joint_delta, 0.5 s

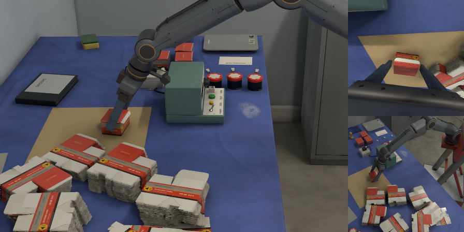R joints -42 51 69 -5 34 10, 722 562 42, 35 25 -90, -58 81 0, 100. Torso joints 509. Camera -613 1407 896, 68 -55 -48, -64 -77 -4

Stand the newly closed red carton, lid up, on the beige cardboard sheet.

R498407546510564492500
